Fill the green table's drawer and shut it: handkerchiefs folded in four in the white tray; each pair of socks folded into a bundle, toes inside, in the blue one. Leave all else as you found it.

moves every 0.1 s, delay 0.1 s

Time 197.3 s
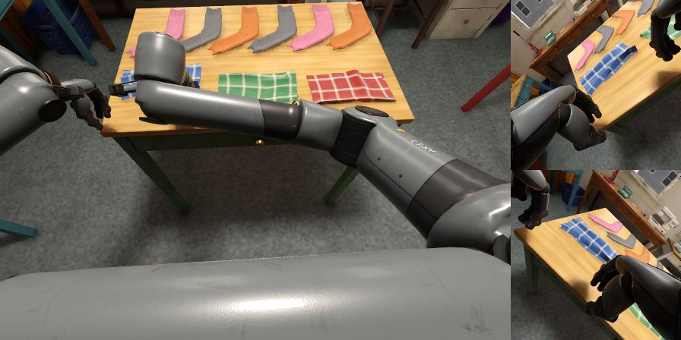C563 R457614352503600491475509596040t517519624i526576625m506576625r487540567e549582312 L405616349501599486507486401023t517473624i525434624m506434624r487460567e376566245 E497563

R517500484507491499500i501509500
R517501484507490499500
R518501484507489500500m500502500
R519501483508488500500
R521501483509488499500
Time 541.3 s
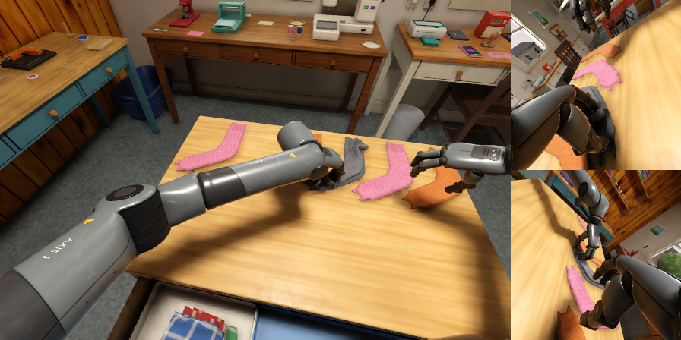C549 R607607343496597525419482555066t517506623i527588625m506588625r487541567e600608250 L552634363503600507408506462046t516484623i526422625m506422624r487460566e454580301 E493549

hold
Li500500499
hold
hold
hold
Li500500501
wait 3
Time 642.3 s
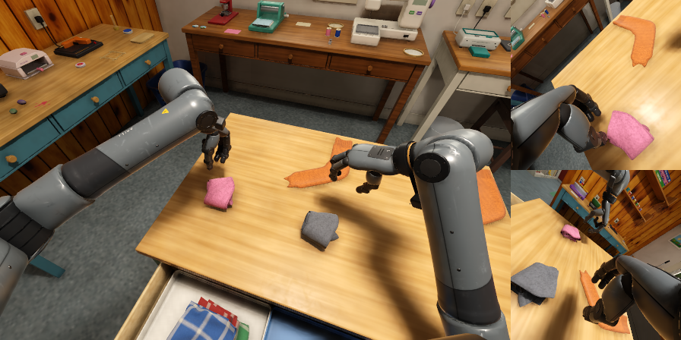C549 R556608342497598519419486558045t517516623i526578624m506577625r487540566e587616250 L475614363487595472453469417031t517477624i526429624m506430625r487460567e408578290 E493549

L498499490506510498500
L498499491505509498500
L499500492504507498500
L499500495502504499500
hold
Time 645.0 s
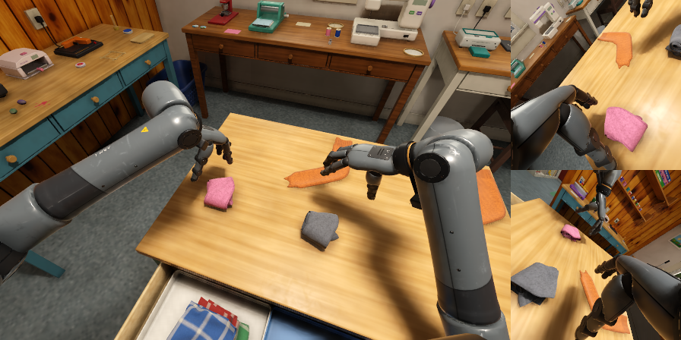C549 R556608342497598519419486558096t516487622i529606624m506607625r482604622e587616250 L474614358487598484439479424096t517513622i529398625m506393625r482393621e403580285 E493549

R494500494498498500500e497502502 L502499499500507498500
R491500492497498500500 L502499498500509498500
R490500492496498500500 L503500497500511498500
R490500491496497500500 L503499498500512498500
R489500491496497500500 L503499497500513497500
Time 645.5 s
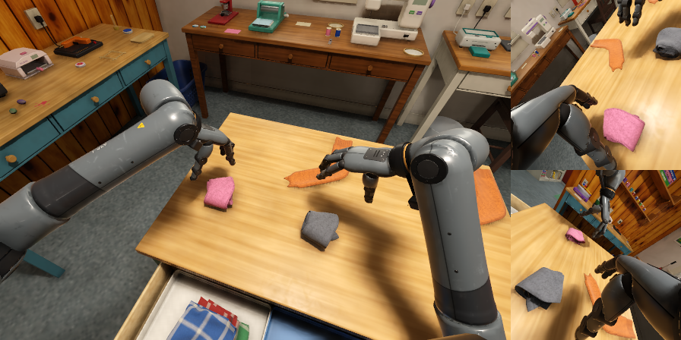C549 R553607339497599515418489556096t516487622i529606624m506607625r482607621e587616250 L475614358488598485429481433096t517513622i529398625m506393625r482393621e403580285 E493549

R489501490496497500500 L503499497500514497500
R489501490495497500500 L503500496500515497500
R489501490495497500500 L503499496500516497500
R490501491495496500500 L503499496500516497500
R490502490495496500500 L502500496500516496500
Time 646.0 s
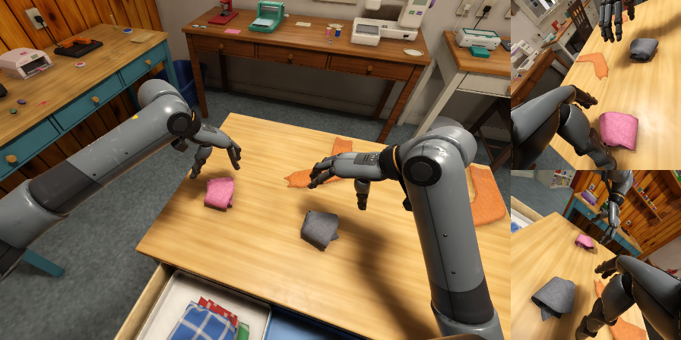C549 R547608333496600507415493552096t516487622i529606624m506607625r482607621e587616251 L477614356489599489412485454096t517513622i529398625m506393625r482393621e403579285 E493549

R491502491495496500500e507496502 L501500495500516496500
R493502491494497500500e511494502 L501500495500517497500
R494503491494497500500e511494502 L501499495500517497500
R495504492496497500500 L501500495500516497500
R496505492497498500500 L500500496500516497500
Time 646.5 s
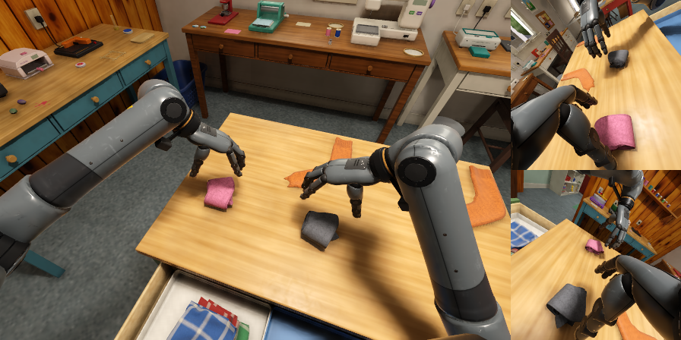C549 R542610328497600496411499546096t516487622i529606624m506607625r482607621e591614252 L478613353494599492401492486096t517513622i529398625m506393625r482393621e404579287 E493549

R497506492e494503493 L499500496499516497500
R498509493e488506490 L500499496499515497500
R498511494e483509489 L500500496500514497500
R498513494e480509489 L499501496500513497500
R498512495e486506489 L498505496500509498500
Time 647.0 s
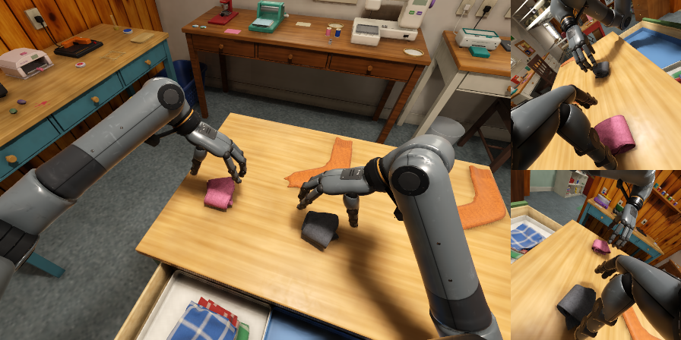C549 R541614324497600494411500545096t516487622i529606624m506607625r482607621e586616248 L478614351497600493401498512096t517513622i529398625m506393625r482393621e406579289 E493549

R499512496 L498509496500505499500
R499511497 L499516496
R500509497 L500519497500501500500
R500505498 L500514498
hold
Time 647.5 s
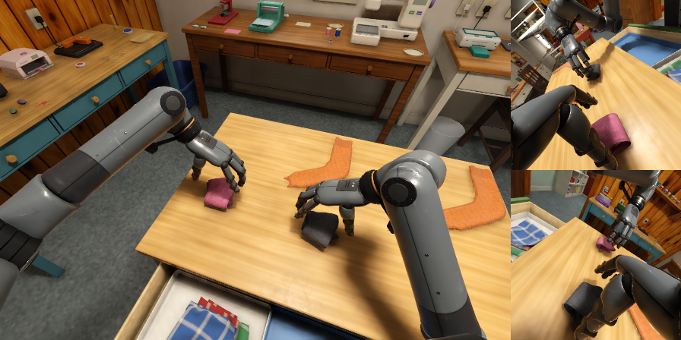C549 R540620322497600494411500545096t516487622i529606624m506607625r482607621e583617242 L477620349499600493402500522096t517513622i529398625m506393625r482393621e407581287 E493549

R500500500
hold
L500500500
R500503500 L500503500
R500507500 L500506500
R500509500 L500509500
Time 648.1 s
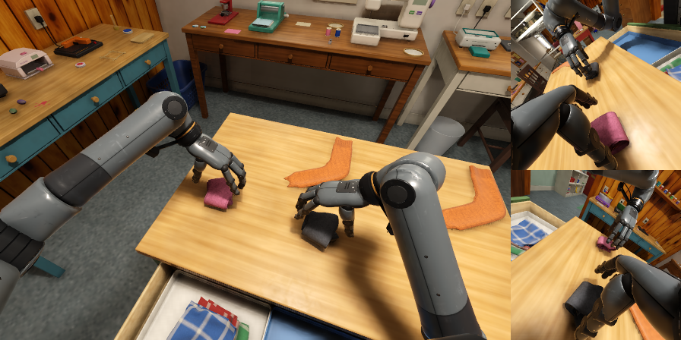C549 R540620322497600494411500545096t516487622i529606624m506607625r482607621e583617242 L477622349499600494402500522096t517513622i529398625m506393625r482393621e407582287 E493549

R500510501 L499511500
R500512501 L499512499
R501513501 L500512499
R501513500 L500513499
R501513500 L500513499
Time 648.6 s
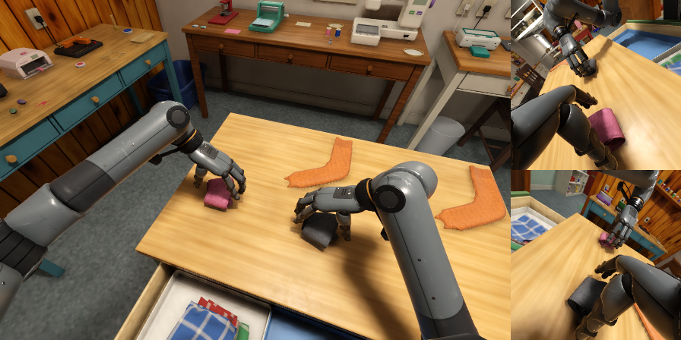C549 R541627323497600494411500545096t516487622i529606624m506607625r482607621e583617239 L477628349499600494402500522096t517513622i529398625m506393625r482393621e408584286 E493549

R500512501 L499512499
R500511501 L499511500
R500509500 L500510500
R500508500 L501507500
L500504500
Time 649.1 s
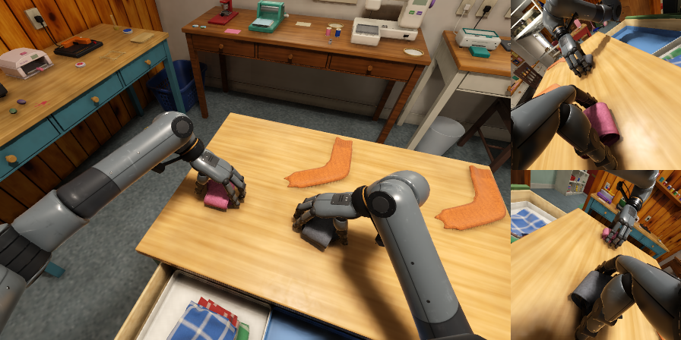C549 R541633323496600494411500545096t516487622i529606624m506607625r482607621e583617237 L477634348499600493402500522096t517513622i529398625m506393625r482393621e409586285 E493549

R501503500
hold
R500502500499500499500 L500500500
Rt500502501i499493501m500497500r500497500 Lt500497501i500501500m500503500r500503500
Rt500508502i499488501m500491500r501492500 Lt500492502i499506500m500508500r501508500
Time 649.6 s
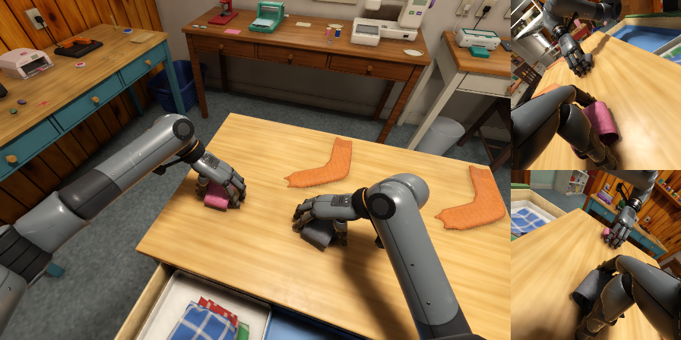C549 R541633323496600495411499545096t517487622i529604624m506607624r482606621e583617236 L477635349499600494402500522096t517513622i529399625m506393625r482394621e408586285 E493549

Rt500512502i499486501m500488500r501489500 Lt500489502i499510500m500512500r501511500
R501502500t500513501i499488500m500487501r501490499 Lt500490501m500512500r501511499
Ri499488500m500486501r501489499 Lt500488500i499508499m500512500r501511500
Ri499489500m500486501r501489500 Lt500490499i499509499m500512500r501511500
Ri500495500m500487501r501488500 Lt500490500i499510500m500512500r501512500
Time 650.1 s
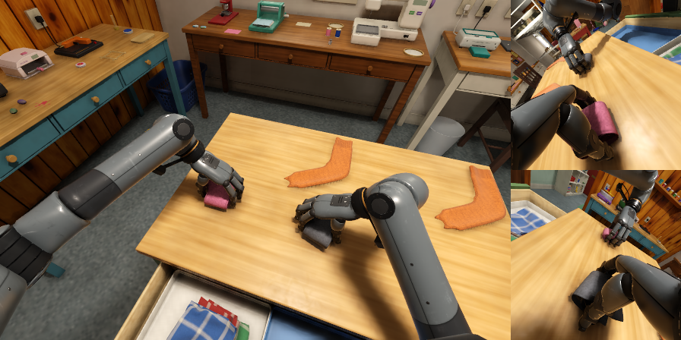C549 R540633323496600495411499545073t517501626i527585625m506597624r483591621e583617236 L477635349499600494402500522070t517497624i527411625m506410625r483409621e409586285 E493549

Rt500504498i500496500m500488500r500495500 L501500501t500490500i500505500m500505500r501510500
Rt500509499m500488500r500495500 Lt500495500i500505500m500505500r500505500
Rt500511500m500488500r500496500 Lt500497500r500502500
Rt500504500i500496499m500499500r501494500 Lt500501500i500501500m500501500r500503500
Rt500506500i499492499m500498500r501494500 Lt500496500i500503500m500501500r500506500
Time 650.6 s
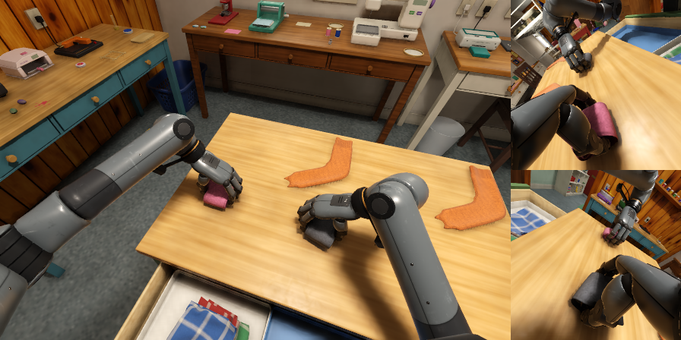C549 R540633323496600495411499545054t517511624i526579625m506585624r484579621e583617236 L477635349499600494402500522051t517488624i527421625m506420625r485421621e409586285 E493549

Rt501509499i499490499m500497500r500495500 Lt500491499i500505499m500503499
Rr500496500 Lt500489499i500506499
Rt501509499i500494499m500494500r500496500 L500500500t500491499i500506500m500504500r500503500
Rt500505500i500496500m500493500r500496500 Lt500496500m500503500r500504500
Rt500501500r500496500 Lt500499500m500503500r500505500
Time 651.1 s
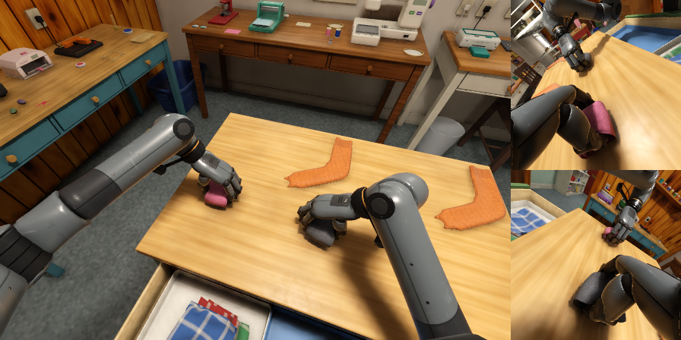C549 R541633323496600495411499545038t518521623i526569623m506583624r485572621e583617237 L477635349499600494402500522036t517478623i526427624m506424624r485427621e409586285 E493549

Rr500497500 Lm500503500r500504500
Rm500496501r500497500 Li500501500m500503500r500504500
Rt500499501 Lt500501500
Rt500498501r500498500
Lr500501500
Rr500499500
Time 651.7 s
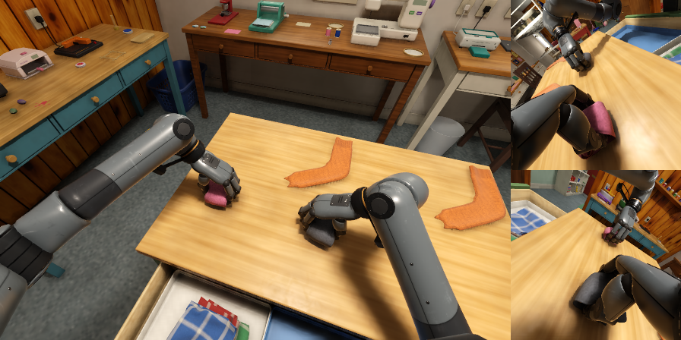C549 R540633323496600495411499545039t517518624i525568624m506580624r486568621e583617237 L477635349499600494402500522035t517479623i526428625m506427624r486433621e409586285 E493549

Ri500500501
L500500500
Rr500499500
Ri500499500m500496500 Lt500501500
hold
hold
Ri500499500r500499500
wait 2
R501501500t500501500 L500498500
R501498500 L500496500
R501495500i500498500 L500494500
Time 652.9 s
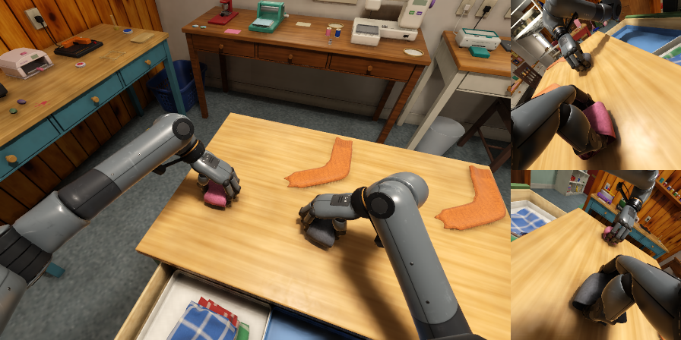C549 R541633323496600494411500545038t517518624i525567625m506577624r486566621e583617237 L477634348499600493402500522036t517480623i526428625m506428624r486433621e408586285 E493549

R501493500m500499500r500499500 L501492500
R500492500m500499500e497501504 L500491500
R500491500t500502500 L500491500
R499491500i500499500 L500492500
R500492500m500499501r500499500 L500492500
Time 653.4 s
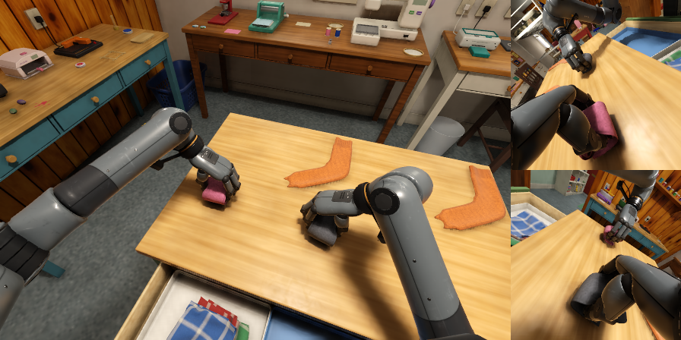C549 R541629323497600494411500545035t517519624i525566625m506576624r486565621e582617239 L477630348499600494402500522036t517480623i526428625m506428624r486433621e408585286 E493549

R500493500i500498499m500499500 L500493500
R500494500t500502500m500498500r500499500 L500495500
Ri500498500r500499500 L500497500
R500499500
hold
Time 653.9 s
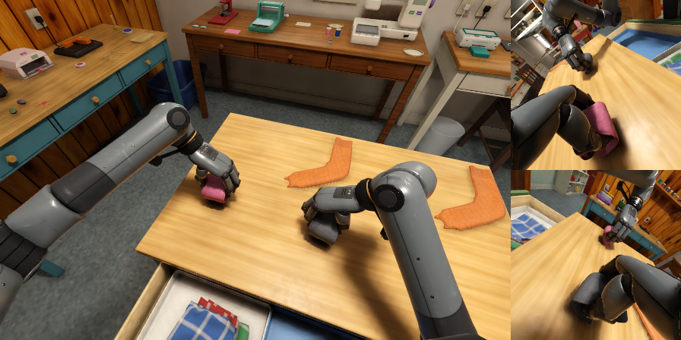C549 R541626323497600494411500545032t517520624i525564625m506574625r486564621e583617240 L477627349499600494402500522036t517480623i526428625m506428624r486433621e407584286 E493549

Rt500502500m500499500r500499500
R500499500i500499500
R500496501i500498500m500499500r500499500 L499496498
R501492502t500502500m500498500r500499500 L499492497
R501488503r500498500 L499488497
R501486504i500498500 L499486496
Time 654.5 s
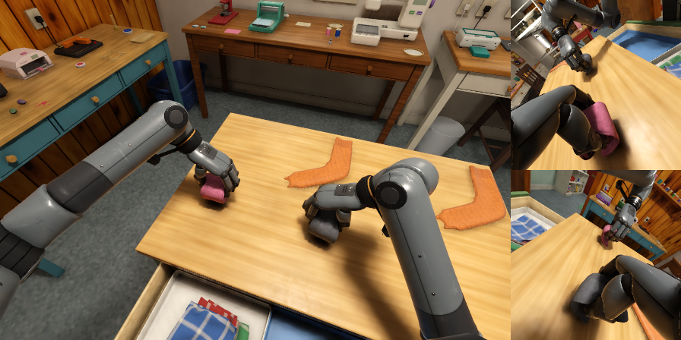C549 R541624324497600494411500545029t517522624i525563625m506572625r486562621e583617241 L477625348499600493402500522036t517480623i526428625m506428624r486433621e407584286 E493549

R501485504t500502500m500499500r500498500 L499485496
R501483505m500499500e508497514 L498485495
R502483505t500503499i500498499m500498500e515493514 L498483495
R502483504i500498499r500499500e514493514 L499483495
R501484504e514493512 L499484496e495492501
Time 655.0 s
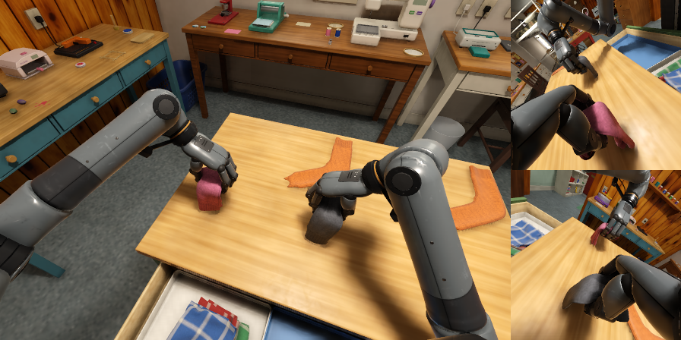C549 R542616326497600494411500545025t517523624i525561625m506570625r486560621e587616248 L476617346499600494402500522036t517480623i526428625m506428624r486433621e404581285 E493549

R501485504e516491512 L498486496
R501488504i500499500e516491509 L499488496
R501490503e512492507 L499490497
R501494501500500501500e506496504
L500498499
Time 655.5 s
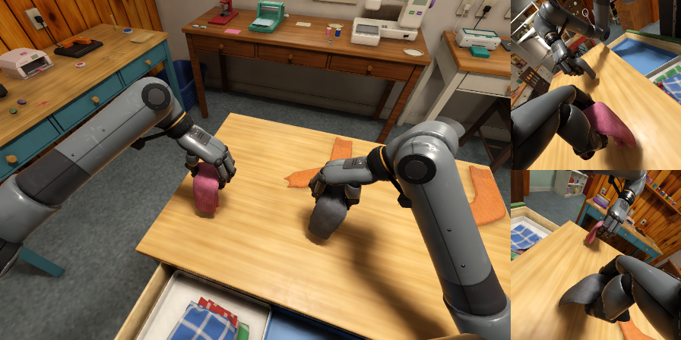C549 R542609328497600494411500545024t517524623i525561625m506569625r486559621e594612254 L475610344499600494402500522036t517480623i526429625m506428624r486433621e402578285 E493549

hold
hold
hold
hold
hold
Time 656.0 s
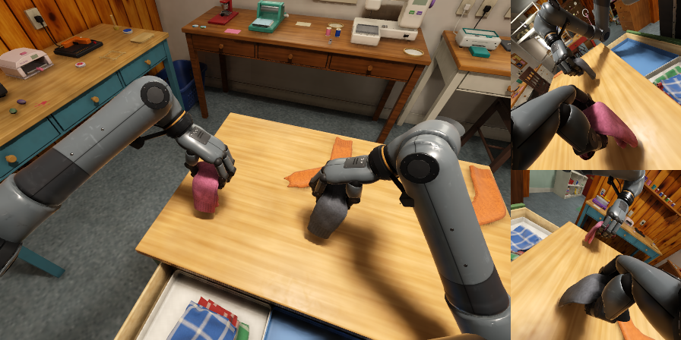C549 R542609328497600494411500545024t517524623i525560625m506569625r486559621e594611254 L475610344499600494402500522036t517480623i526429625m506428624r486433621e402578285 E493549

B498500500
B496500500
B494500500
B493500500
B492500500
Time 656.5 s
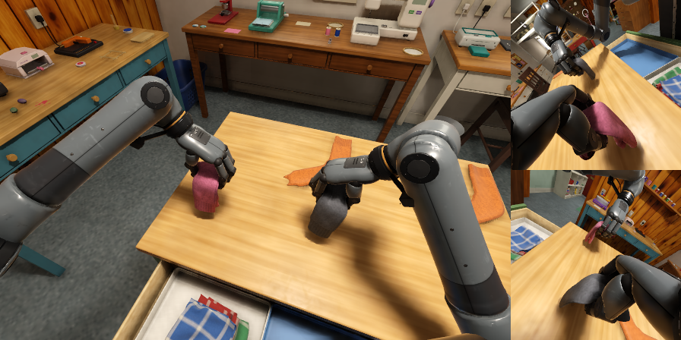C549 R542609328497600494411500545024t517524623i525560625m506569625r486559621e594611254 L475610344499600493402500522036t517480623i526429625m506428624r486433621e402578285 E493549

B491500500
B490500500
B490500500
B490500500
B490500500
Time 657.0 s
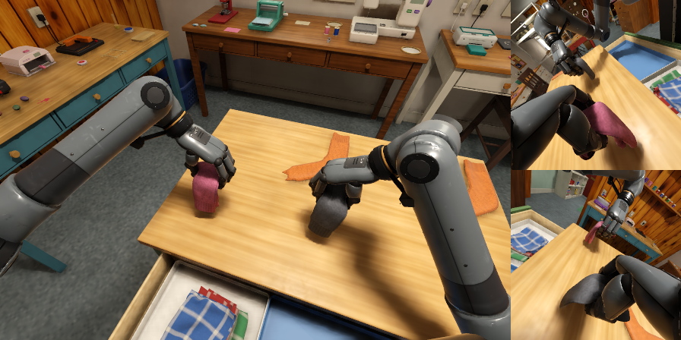C549 R542609328497600494411500545024t517524623i525560625m506569625r486559621e594611255 L475610344499600494402500522036t517480623i526429625m506428624r486433621e402578286 E493549

B490500499
B490500499
B491500500
B492500500
B494500500
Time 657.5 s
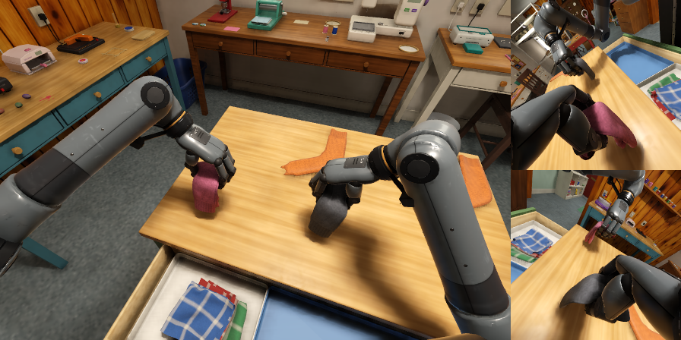C549 R542609328496600494411500545024t517524623i525560625m506569625r486559621e594611254 L475610344499600494402500522036t517480623i526429625m506428624r486433621e402578285 E493549

L500500501 B495500500
hold
B498500500
hold
B498500500
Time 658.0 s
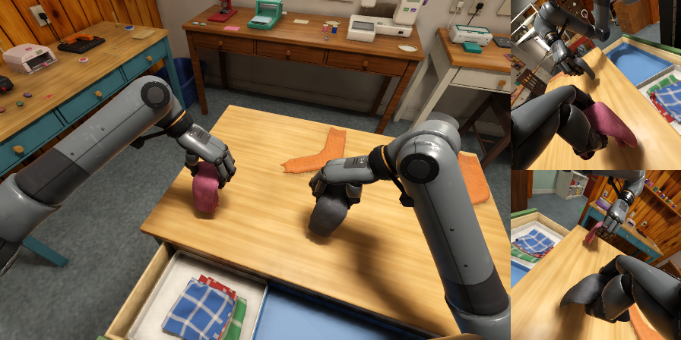C549 R542609328497600494411500545024t517524623i525560625m506569625r486559621e594611254 L475610344499600493402500522036t517480623i526429625m506428624r486433621e402578285 E493549

B497500500
B496500500
B494500500
B493500500
B491500500
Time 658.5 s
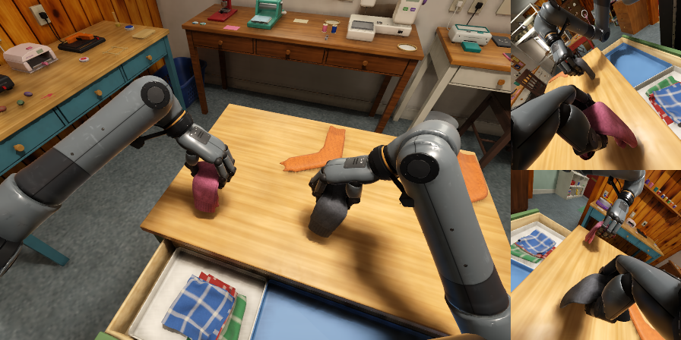C549 R542609327497600494411500545024t517524623i525560625m506569625r486559621e594611254 L475610344499600493402500522036t517480623i526429625m506428624r486433621e402578285 E493549

B491500500
B490500500
B490500500
B489500500
B490500500
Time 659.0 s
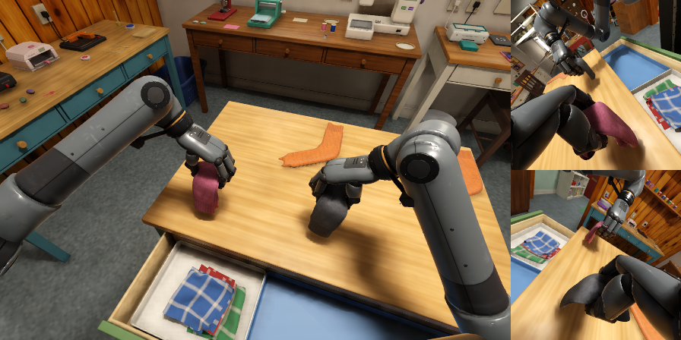C549 R542609328497600494411500545024t517524623i525560625m506569625r486559621e594611255 L475610344499600493402500522036t517480623i526429625m506428624r486433621e402578286 E493549

B490500500
B491500500
B492500500
B493500500
B494500500
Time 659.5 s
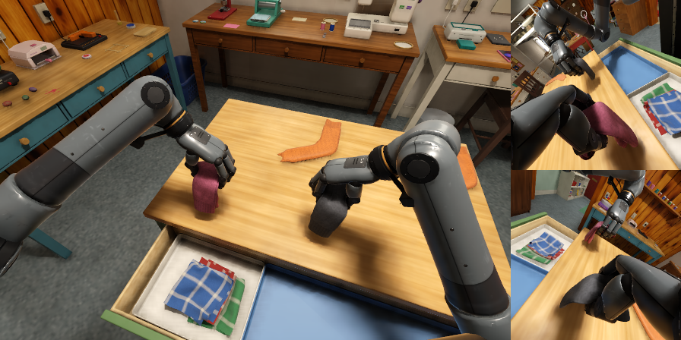C549 R542609328497600494411500545024t517524623i525560625m506569625r486559621e594611254 L475610344499600494402500522036t517480623i526429625m506428624r486433621e402578285 E493549

B495500500
B497500500
hold
B499500500
B498500500
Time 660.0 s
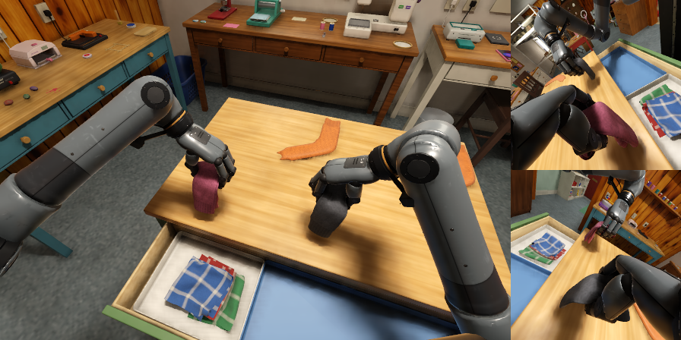C549 R542609328497600494411500545024t517524623i525560625m506569625r486559621e594611254 L475610344499600493402500522036t517480623i526429625m506428624r486433621e402578285 E493549

B496500500
B495500500
B494500500
B493500500
B492500500
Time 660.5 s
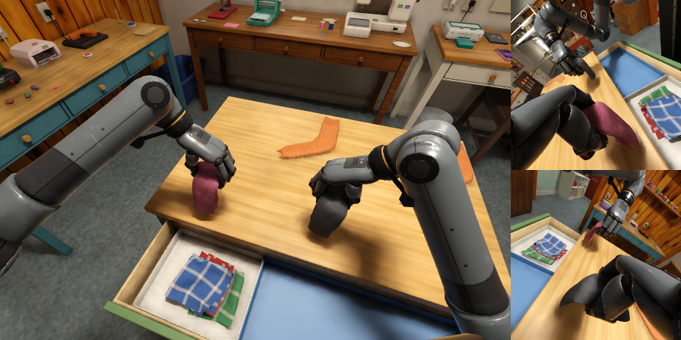C549 R542609328497600494411500545024t517524623i525560625m506569625r486559621e594611255 L475610344499600493402500522036t517480623i526429625m506428624r486433621e402578286 E493549

B491500500
B490500500
B489500500
B489500500
B490500500
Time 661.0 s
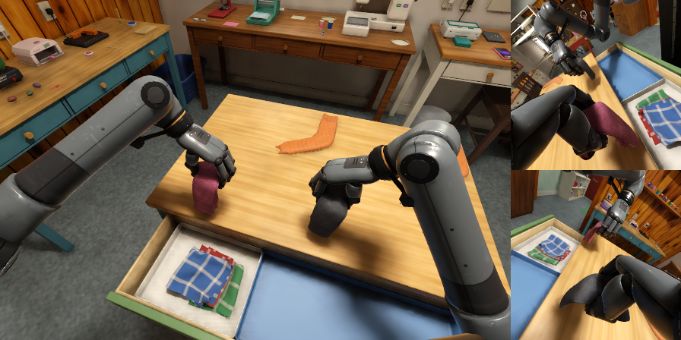C549 R542609328497600494411500545024t517524623i525560625m506569625r486559621e594611254 L475610344499600493402500522036t517480623i526429625m506428624r486433621e402578285 E493549

B490500500
B491500500
B491500500
B493500500
B494500500
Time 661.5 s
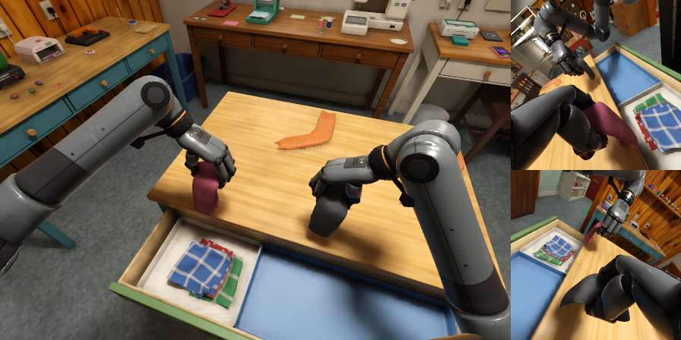C549 R542609328497600494411500545024t517524623i525560625m506569625r486559621e594611254 L475610344499600494402500522036t517480623i526429625m506428624r486433621e402578285 E493549

B495500500
hold
B498500500
hold
B498500500
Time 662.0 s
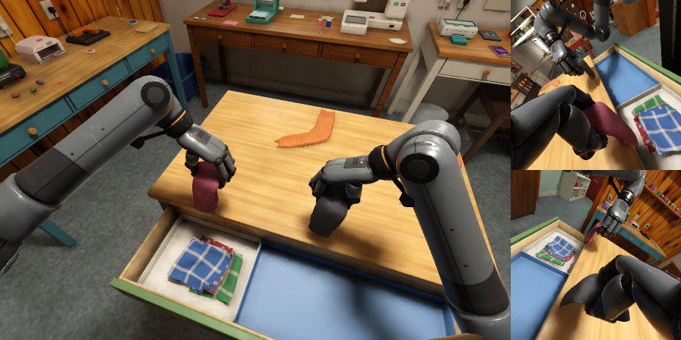C549 R542609328497600494411500545024t517524623i525560625m506569625r486559621e594611254 L475610344499600493402500522036t517480623i526429625m506428624r486433621e402578285 E493549

B496500500
B494500500
B493500500
B492500500
B490500500
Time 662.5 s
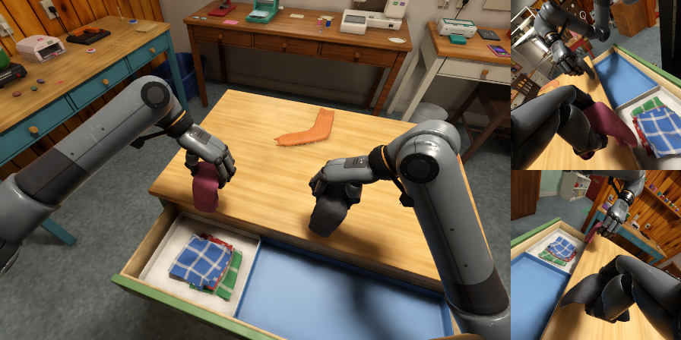C549 R542609328497600494411500545024t517524623i525560625m506569625r486559621e594611254 L475610344499600493402500522036t517480623i526429625m506428624r486433621e402578285 E493549

B490500500
B490500500
B491500500
B491500500
B492500500
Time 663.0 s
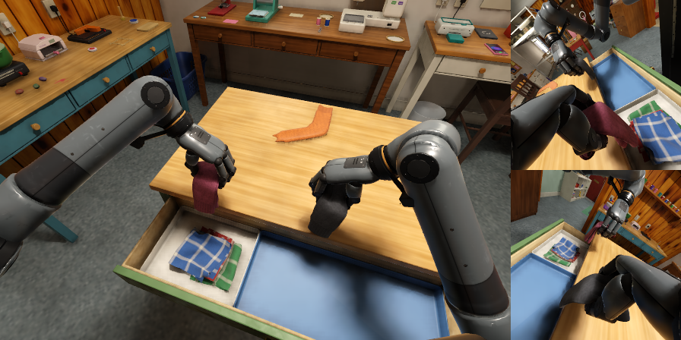C549 R542609328497600494411500545024t517524623i525560625m506569625r486559621e594611254 L475610344499600494402500522036t517480623i526429625m506428624r486433621e402578285 E493549

B494500500
B496500500
hold
B499500499
B500500497
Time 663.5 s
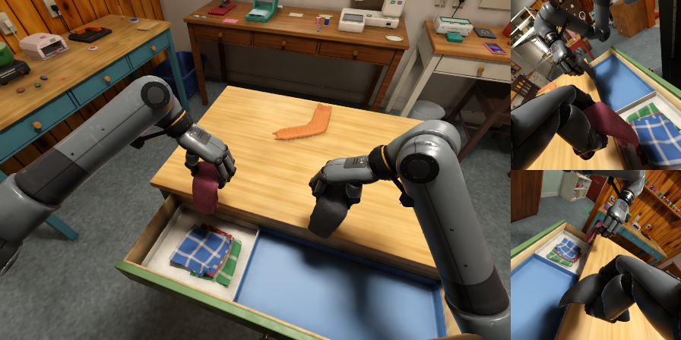C549 R542609328497600494411500545024t517524623i525560625m506569625r486559621e594611254 L475610344499600494402500522036t517480623i526429625m506428624r486433621e402578285 E493549

B500500495
B500500492
B500500489
B500500487
B500500486
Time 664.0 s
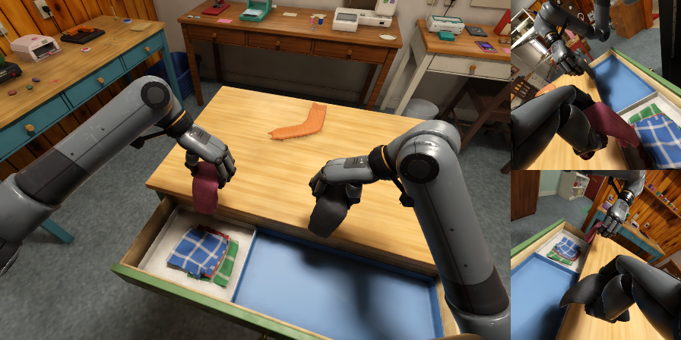C549 R542609328497600494411500545024t517524623i525560625m506569625r486559621e594611254 L475610344499600493402500522036t517480623i526429625m506428624r486433621e402578285 E493549

B500500485
B500500483
B500500482
B500500483
B500500484
